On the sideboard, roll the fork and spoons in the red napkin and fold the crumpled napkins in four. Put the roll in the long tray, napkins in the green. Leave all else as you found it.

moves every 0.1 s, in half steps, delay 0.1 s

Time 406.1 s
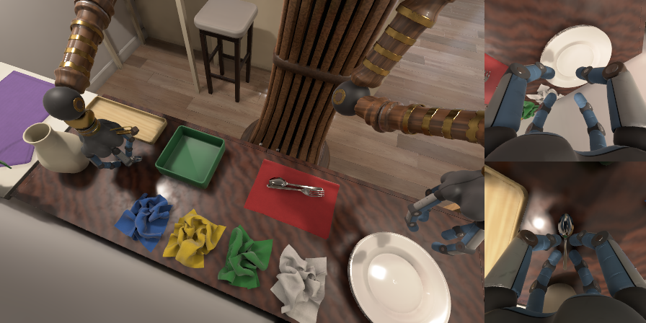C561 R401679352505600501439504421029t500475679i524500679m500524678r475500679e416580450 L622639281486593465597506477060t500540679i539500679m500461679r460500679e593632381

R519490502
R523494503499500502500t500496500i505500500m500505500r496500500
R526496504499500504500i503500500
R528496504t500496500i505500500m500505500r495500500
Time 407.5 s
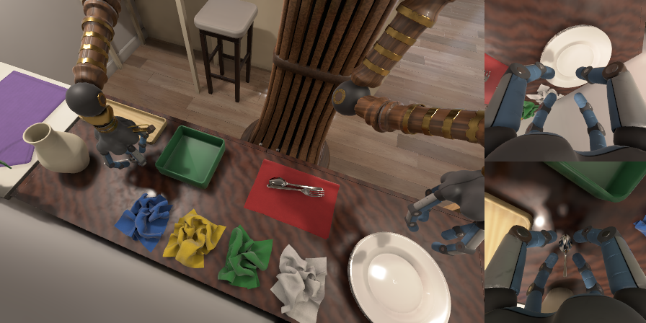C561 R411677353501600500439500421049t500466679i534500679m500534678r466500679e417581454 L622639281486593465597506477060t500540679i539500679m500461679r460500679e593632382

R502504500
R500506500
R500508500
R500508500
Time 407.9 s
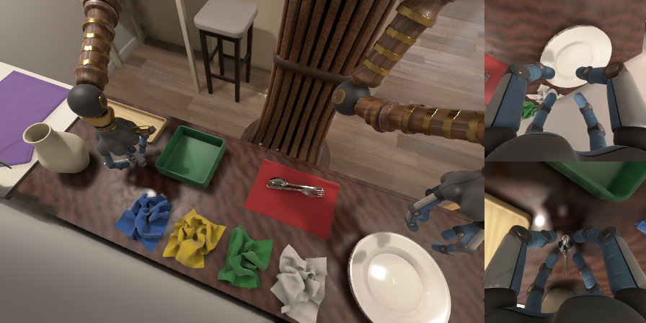C561 R411678353500600500439500421049t500466679i534500679m500534678r466500679e417581454 L622639281486593465597506477060t500540679i539500679m500461679r460500679e593632382

R500508500
R500506500
hold
R500500500
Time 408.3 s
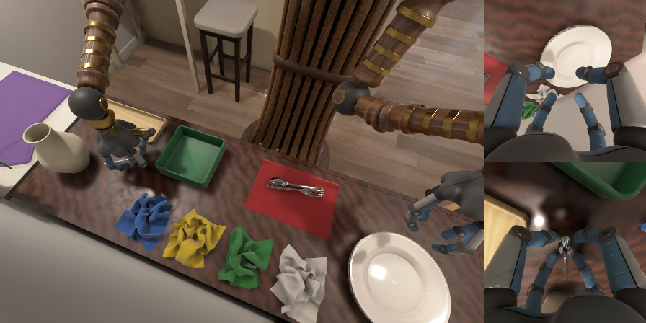C561 R411681353500600500439500421049t500466679i534500679m500534678r466500679e418582453 L622639281486593465597506477060t500540679i539500679m500461679r460500679e593632382

hold
R502498501
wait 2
Rt500504500i496500500m500496500r504500500
hold
Rt500504500i496500500m500496500r504500500
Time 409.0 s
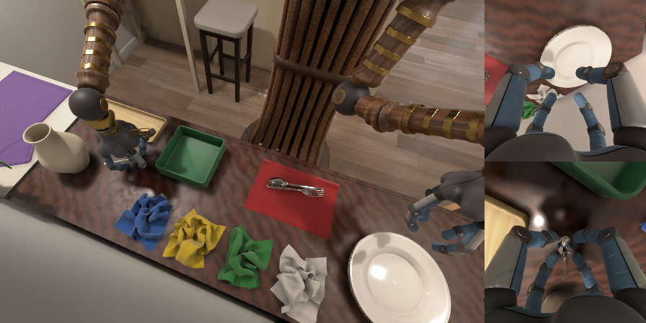C561 R410681353500600500439500421045t500468679i533500679m500533679r467500679e418582453 L622639281486593465597506477060t500540679i539500679m500461679r460500679e593632382

Rt500504500i496500500m500496500r504500500
Rt500504500i496500500m500496500r504500500
Rt500504500i496500500m500496500r504500500
Rt500504500i496500500m500496500r505500500
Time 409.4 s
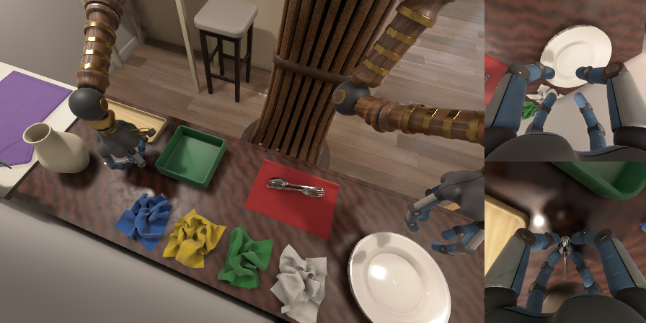C561 R410681353500600500439500421036t500473679i528500679m500528679r472500679e418582453 L622639281486593465597506477060t500540679i539500679m500461679r460500679e593632382

Rt500504500i495500500m500496500r505500500
Rt500499500i501499500m500496500r505500500
Rt500501499i498499499m500499499r501500499
Rt500505498i493499497m500495497r505500497
Rt500506498i492500497
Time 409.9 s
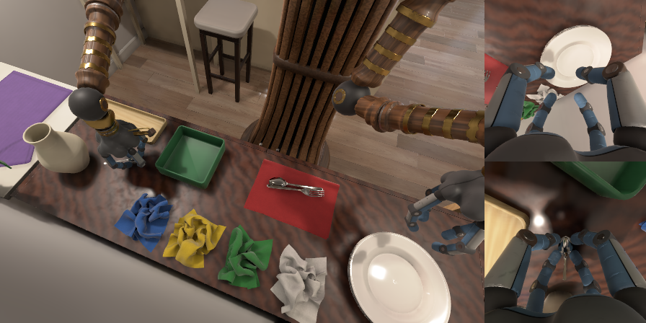C561 R410681353500600500439500421032t500474679i527500679m500525679r476500679e418582453 L622639281486593465597506477060t500540679i539500679m500461679r460500679e593632382

Ri493500497
Rt500504498r505500498
Ri494499497
hold
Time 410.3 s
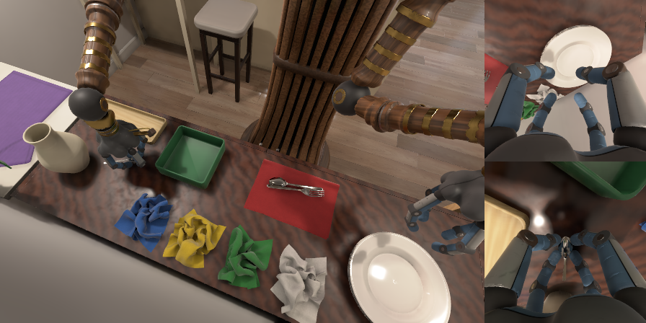C561 R410681353500600500439500421030t500475679i526501679m500525678r476500678e418582453 L622639281486593465597506477060t500540679i539500679m500461679r460500679e593632382

hold
hold
R502496501e495494495
R502490501
R502486501
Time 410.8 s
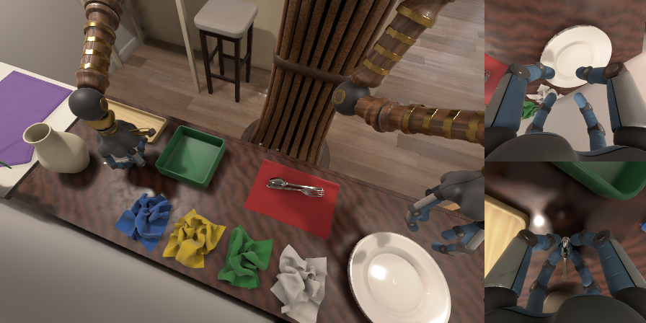C561 R410681353500600500438500421030t500475679i526501678m500525678r476500679e417582453 L622639281486593465597506477060t500540679i539500679m500461679r460500679e593633381

R502484501
R502482501
R502482500
R502482500i494498498
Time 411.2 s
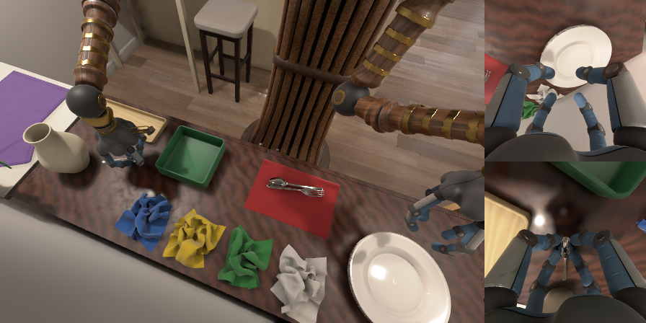C561 R410678353500600500439500421030t500475679i526501678m500525678r476500679e417580453 L622639281486593465597506477060t500540679i539500679m500461679r460500679e593633381

R502484501
R502486501
R502490501
R502492501
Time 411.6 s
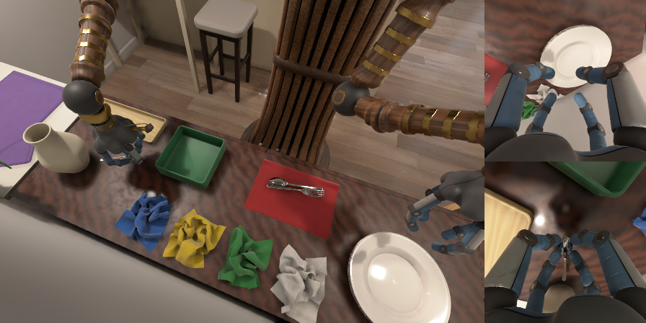C561 R410675353500600500439500421030t500475679i526501679m500525678r476500679e416579454 L622639281486593465597506477060t500540679i539500679m500461679r460500679e593633381

hold
hold
hold
R504496499500498500500
R504492499500496500500
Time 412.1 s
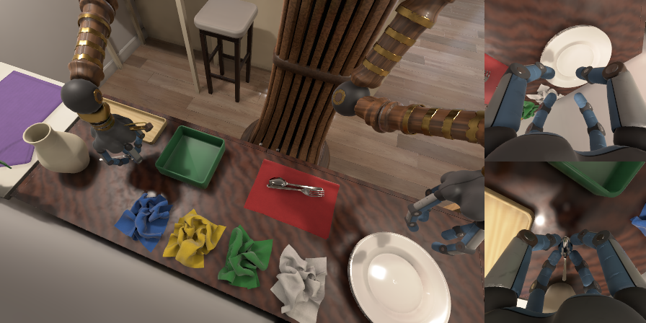C561 R410674353500600500439500421030t500475679i526501679m500525678r476500679e416579454 L622639281486593465597506477060t500540679i539500679m500461679r460500679e593633381

R504484501500492500500
R504478501500490500500
R506470499500486500500
R508464498500482500500e488474494
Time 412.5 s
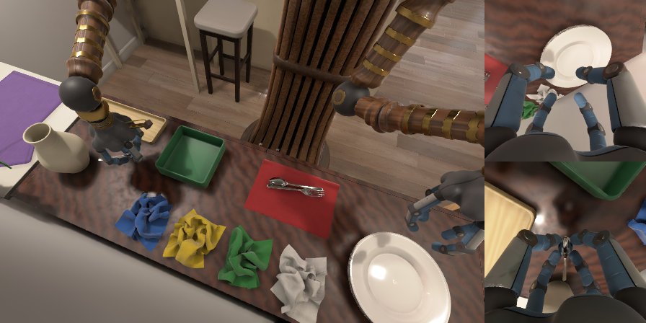C561 R411671353500600500443500418030t500475679i526501679m500525678r476500679e415577454 L622639281486593465597506477060t500540679i539500679m500461679r460500679e593633381

R510460500500478500500e486470495
R514460499500476500500e488472494
R522462497500472500500
R530466495500470500500
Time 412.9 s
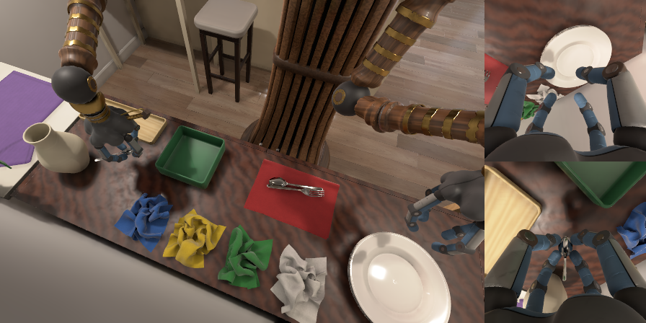C561 R412664352500600500455500411030t500475679i526501679m500525678r476500679e412571454 L622639281486593465597506477060t500540679i539500679m500461679r460500679e593632381

R541476492500468500500
R550486493500466500500i493497497r505501498
R554494494500466500500
R556496493500466500500e495490477
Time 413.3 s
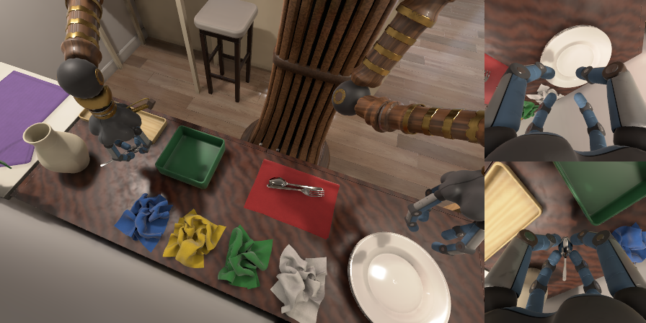C561 R421658350500600500481500402030t500475679i526500679m500525678r476500679e411568452 L622639281486593465597506477060t500540679i539500679m500461679r460500679e593632382

R557498491500466498500
R559498490501466498500
R560498492502466500500
R558498493500466500500
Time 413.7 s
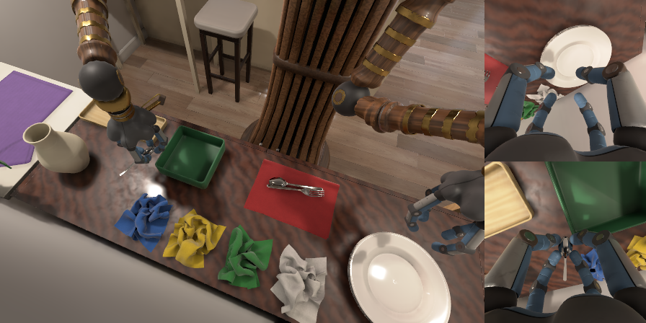C561 R433658348500600500508500400030t500475679i526500679m501525678r476500679e410566448 L622639281486593465597506477060t500540679i539500679m500461679r460500679e593633381

R558498493500466500500
R560498492500464500500e500492463
R557498491500466500500e500490463
R555496491500468498500e502494465
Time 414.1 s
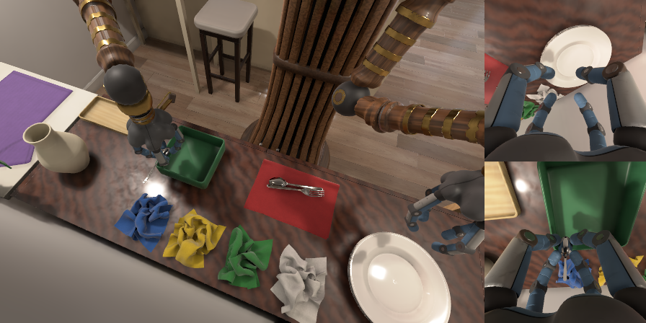C561 R446658346500600500535500406030t500475679i526500679m501525678r476500679e410565441 L622638281486593465597506477060t500540679i539500679m500461679r460500679e593633381

R558498493500466498500e502496465
R560498492500464500500
R561498490500464500500
R561498490500466500500i493499497m499496499r505499498
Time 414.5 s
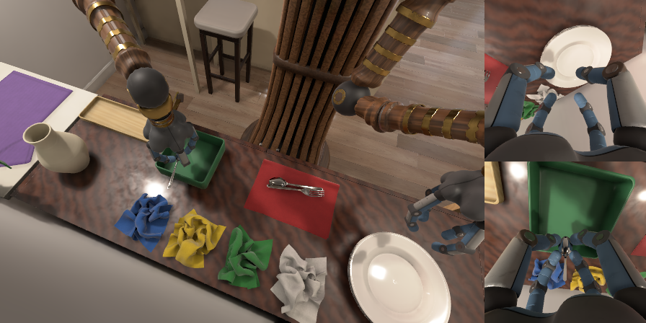C561 R459658344500600500558500419030t500475679i526500679m501525678r476500679e410564433 L622639281486593465597506477060t500540679i539500679m500461679r460500679e593633382

R560498492500466500500
R558498493500466498500
R558498493498466499500
R558498493498466500500e511492450
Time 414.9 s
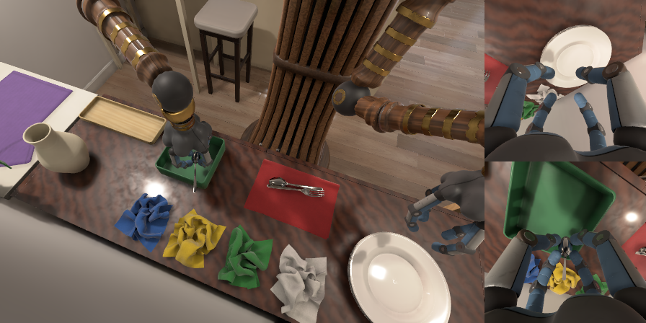C561 R471658342500600501578500438030t500475679i526500679m500525679r476499679e412563424 L622639281486593465597506477060t500540679i539500679m500461679r460500679e593633382

R558498493500466500500
R557496491500466500500
R557498491500466500500
R558498493500466500500
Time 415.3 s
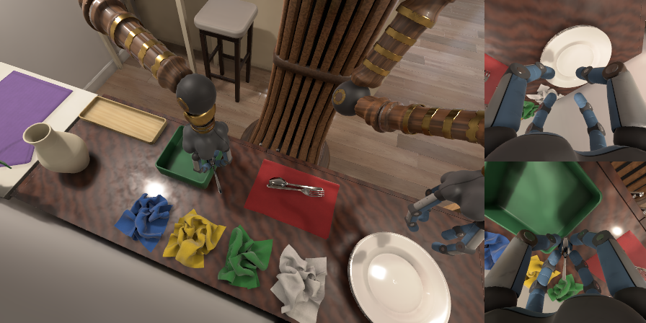C561 R484658340500600500592500461030t500475679i526501679m500525679r476499679e415562413 L622639281486593465597506477060t500540679i539500679m500461679r460500679e593633382

R558498493500466500500
R558498493500466500500
R558498493500466498500
R557498491500466498500e527494447
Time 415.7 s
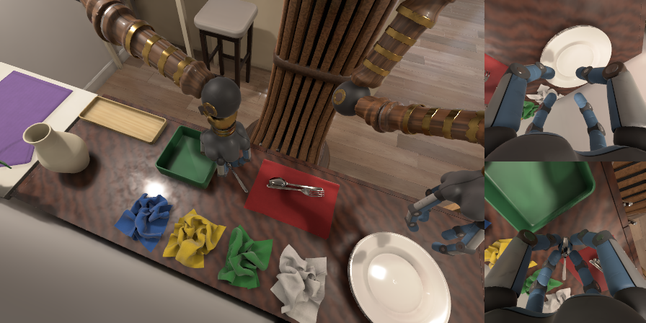C561 R497658338500600500599500487030t500475679i526501679m500525679r476499679e419561401 L622639281486593465597506477060t500540679i539500679m500461679r460500679e593633382

R557500491500466500500e528492444
R558500493500466500500e531498448
R558502493500470498500e532500451
R560504492498472499500e536502451
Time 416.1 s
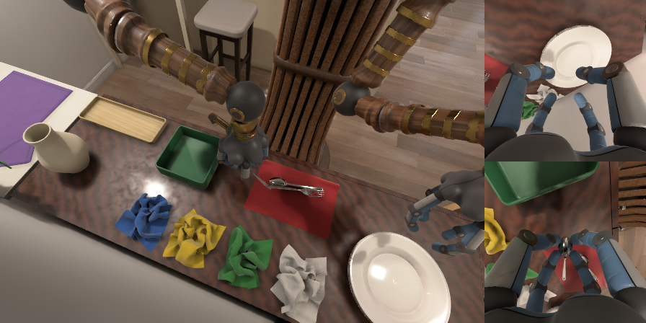C561 R509658335500600501599500513030t500475679i526501679m500525679r476499679e425560390 L622639281486593465597506477060t500540679i539500679m500461679r460500679e593633382

R562506492498474500500
R563506489500478500500i493498497m500496498r505501498
R563508489500480500500
R563512489500480500500
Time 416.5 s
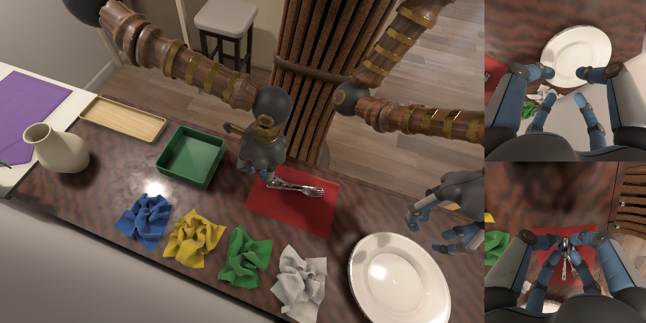C561 R523660333500600500594500533030t500475679i526500679m500525679r476499679e434561378 L622639281486593465597506477060t500540679i539500679m500461679r460500679e593633381

R561514490500478498500
R557518491498480499500
R540526495498486500500
R522532499
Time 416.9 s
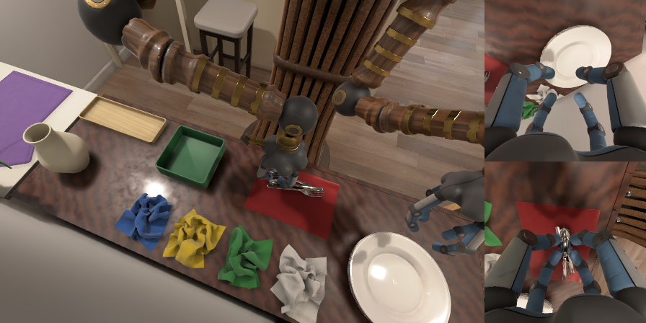C561 R535663330500600501589500546030t500475679i526500679m500525679r476500679e444564369 L622639281486593465597506477060t500540679i539500679m500461679r460500679e593633382

R508532500
R502528501e508512500
R500524502
R499518502
